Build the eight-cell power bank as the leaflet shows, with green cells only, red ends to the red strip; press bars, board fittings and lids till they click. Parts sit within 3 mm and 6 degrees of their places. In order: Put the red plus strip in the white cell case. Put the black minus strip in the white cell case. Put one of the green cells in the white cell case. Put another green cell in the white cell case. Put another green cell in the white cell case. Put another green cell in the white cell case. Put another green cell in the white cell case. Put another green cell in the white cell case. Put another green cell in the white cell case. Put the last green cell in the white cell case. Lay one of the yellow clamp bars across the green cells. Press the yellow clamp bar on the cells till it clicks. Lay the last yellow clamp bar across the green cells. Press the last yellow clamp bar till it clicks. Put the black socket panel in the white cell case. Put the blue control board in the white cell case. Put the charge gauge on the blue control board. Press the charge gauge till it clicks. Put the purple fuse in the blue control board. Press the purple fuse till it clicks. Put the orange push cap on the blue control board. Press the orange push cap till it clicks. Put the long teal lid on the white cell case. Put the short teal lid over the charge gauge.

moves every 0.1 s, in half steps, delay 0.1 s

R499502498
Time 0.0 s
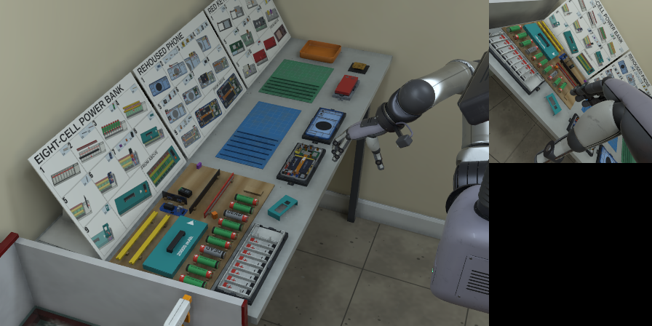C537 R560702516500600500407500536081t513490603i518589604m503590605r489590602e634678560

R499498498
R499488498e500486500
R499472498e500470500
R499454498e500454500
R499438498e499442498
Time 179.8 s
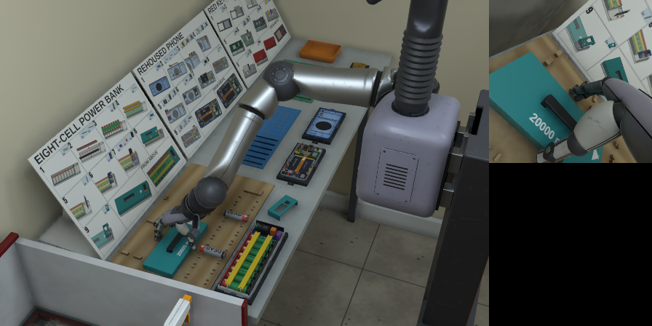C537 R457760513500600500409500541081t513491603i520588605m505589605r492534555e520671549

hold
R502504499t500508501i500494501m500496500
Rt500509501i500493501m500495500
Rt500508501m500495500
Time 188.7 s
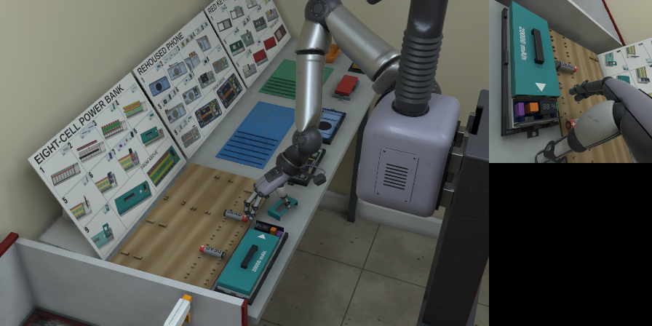C537 R514748530500600500408500461081t512490603i520588604m505589605r492534555e545645580

R549522601502414499500
R541538584502440499500
R529550558
R517552532
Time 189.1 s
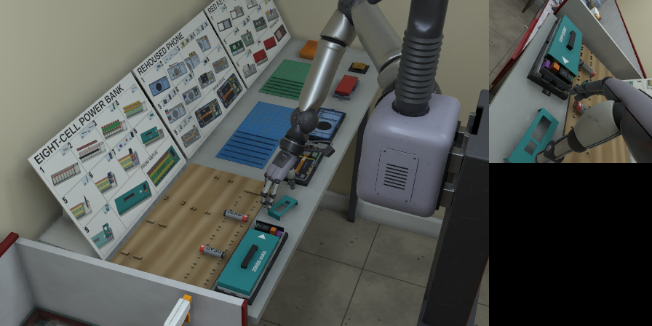C537 R521751545499600500433499426081t512490603i520588604m505589605r492534555e565647593

R506542515
hold
hold
hold
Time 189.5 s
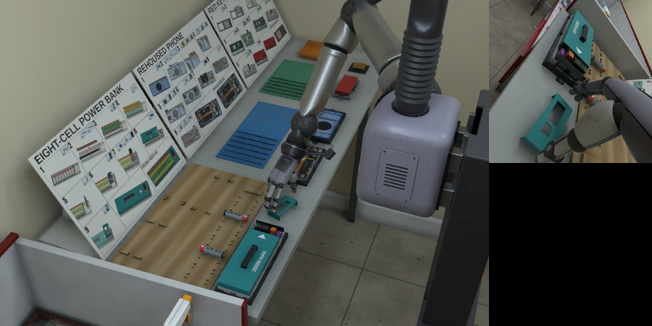C537 R523757548500600500436500423081t512490603i520588604m505589605r492534555e568653596

hold
hold
R500514497
R500524497
R500530497
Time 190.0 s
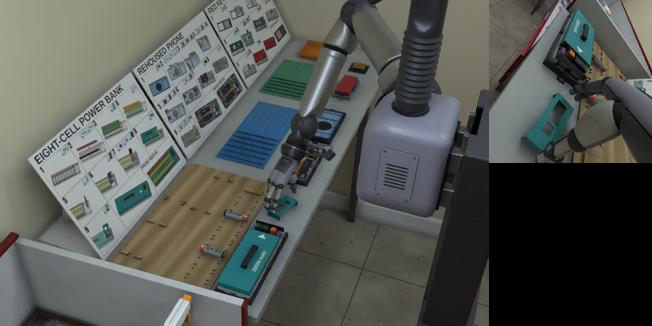C537 R522758548500600500435500424081t512490603i520588604m505589605r492534555e568654596

R500530500t500503501i500494501m500495500
R500522500t500504501i500492501
Rt500504501i500493501m500495500
Rt500506500i500494500m500495500
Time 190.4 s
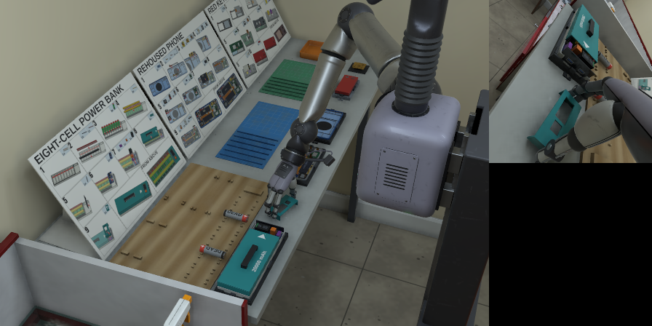C537 R523762548500600500436500424078t512493604i520582605m505584605r492534555e567658597

Rt500501500i500500501m500495500
Rm500495500
Rt500508502i500495501m500497501
Rt501522502i500489500m500493500r500500498
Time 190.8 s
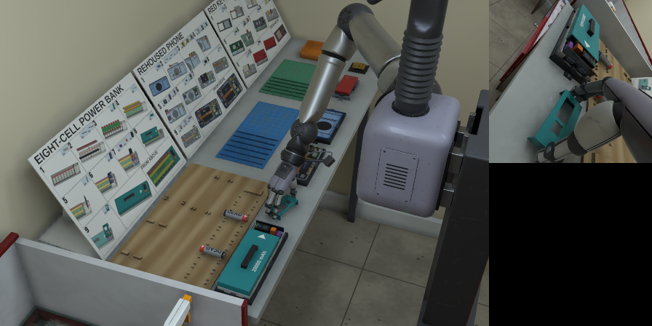C537 R523762548500600500435500424077t512492604i520582606m505581605r492534555e567659597

Rt501533501i499484500m500488499
Rt501534500i499484500m500485499r500500497
R499500498i499483501m500484499
R499488498r500500498
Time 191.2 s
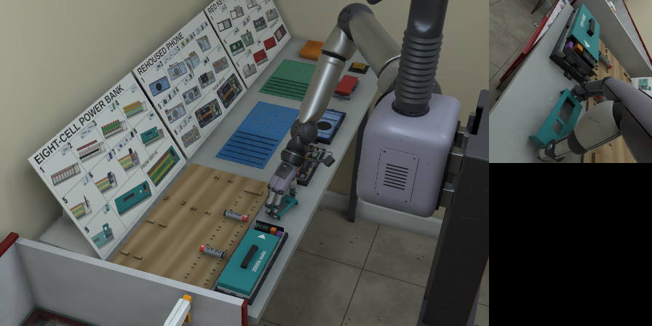C537 R523762548500600500435500424072t512496605i520581605m505581605r492534553e567659597

R500474497r500500498
R497450492r500500498
R495434486
R491438479500510500500t502531500i499482501r500500498
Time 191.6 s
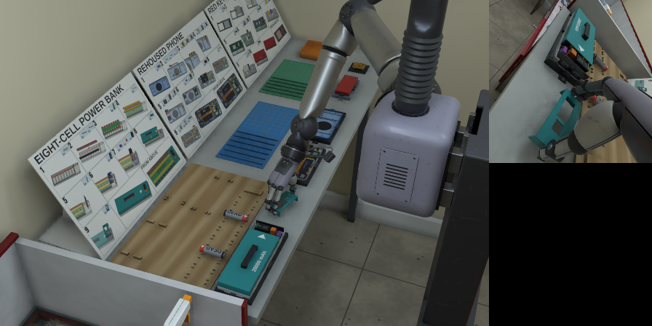C537 R522757548500600500435500424072t512496605i520581605m505581605r492534550e567655596

R490454470500526500500
R484472459500556500500
R477482447500586500500r500501498e429472459
R472490433500610500500e400496448
